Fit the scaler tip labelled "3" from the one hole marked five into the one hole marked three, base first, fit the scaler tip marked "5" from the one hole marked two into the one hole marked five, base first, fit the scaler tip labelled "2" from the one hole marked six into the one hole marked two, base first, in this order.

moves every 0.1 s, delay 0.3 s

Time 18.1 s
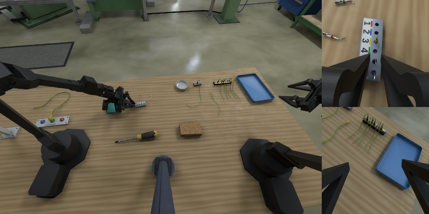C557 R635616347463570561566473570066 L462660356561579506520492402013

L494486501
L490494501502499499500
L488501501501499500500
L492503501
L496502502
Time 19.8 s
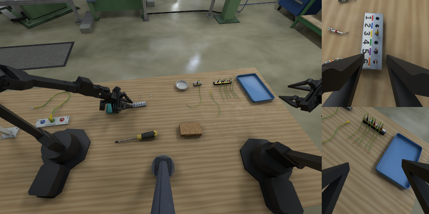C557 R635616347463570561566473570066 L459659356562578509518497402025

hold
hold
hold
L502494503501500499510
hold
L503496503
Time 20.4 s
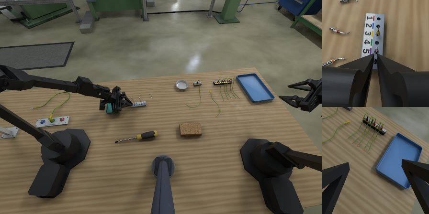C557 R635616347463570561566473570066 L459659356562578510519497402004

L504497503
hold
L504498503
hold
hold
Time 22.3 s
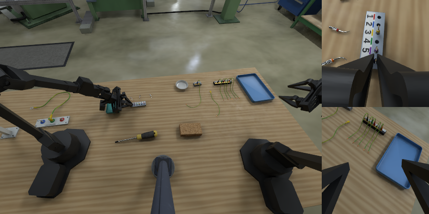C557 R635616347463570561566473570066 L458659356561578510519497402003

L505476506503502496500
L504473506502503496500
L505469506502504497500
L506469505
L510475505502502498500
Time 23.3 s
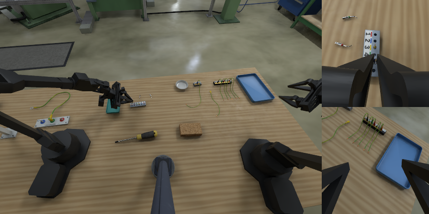C557 R635616347463570561566473570066 L461650356563578506516495401003

L519505506503500498500
L510510504
L505510503
L503509500500500499500
L502507498499500500500
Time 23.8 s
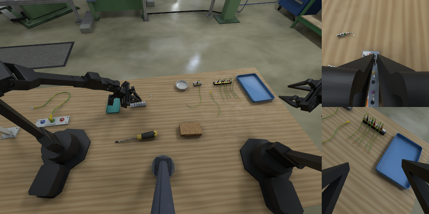C557 R635616347463570561566473570066 L471653359562578506515496401003

L501504498
L502502499500500500500
L502500499
hold
hold
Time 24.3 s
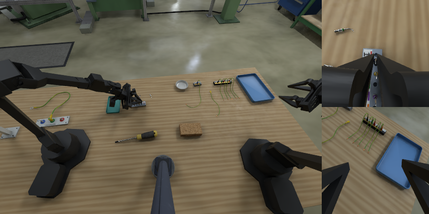C557 R635616347463570561566473570066 L472657359563578506515495401003

L502494499
L501491499501500498500
hold
L502490499
L504492501501501498500
L505494503
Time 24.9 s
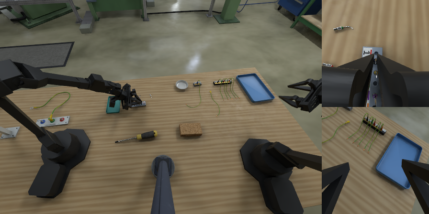C557 R635616347463570561566473570066 L472657359562578506516495401003

L505496503501501499500
L505497504
L505498505501500499500
L504498505
L504498504
hold
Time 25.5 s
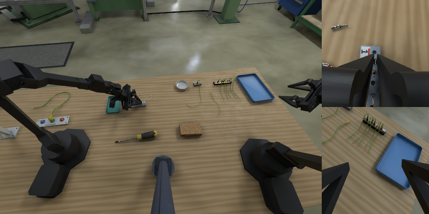C557 R635616347463570561566473570066 L472658358562578505515494401003

hold
hold
L504496505501500499500
L504498505
hold
L505496505501500499510
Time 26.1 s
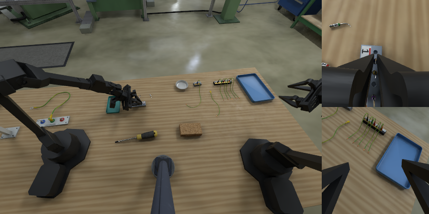C557 R635616347463570561566473570066 L472659358562578505516493401003

L503494504
L502493502
L502491502
hold
hold
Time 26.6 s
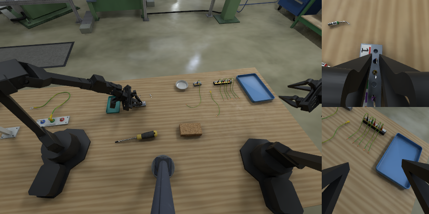C557 R635616347463570561566473570066 L472660358561579504515493401013

hold
hold
L503490502502500498500
L502486501504499498500
L502479500505499498513
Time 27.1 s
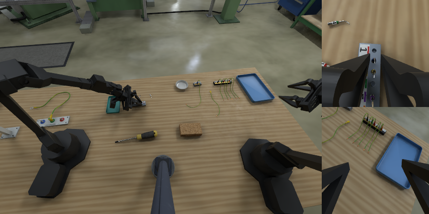C557 R635616347463570561566473570066 L472660358561579504515493401013

L502466501505499498500
L501455502504500497539
L497448502
L494444503504501497534
L490447505
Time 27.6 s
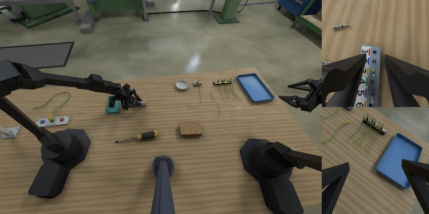C557 R635616347463570561566473570066 L471656358561579507517495402028

L488454507
L491466507
L496476507
hold
hold
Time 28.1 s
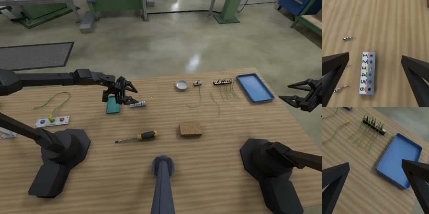C557 R635616347463570561566473570066 L467641357561579506516495401066

hold
hold
hold
hold
hold
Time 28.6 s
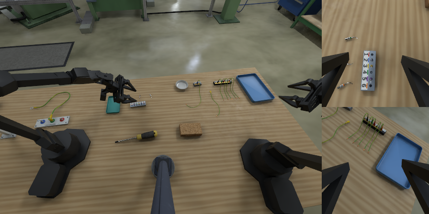C557 R635616347463570561566473570066 L466640357561579506516496401066

hold
hold
hold
hold
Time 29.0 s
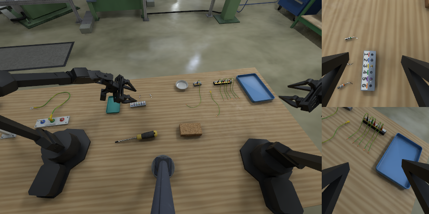C557 R635616347463570561566473570066 L466640357561579506516496401066

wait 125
L502489504
done
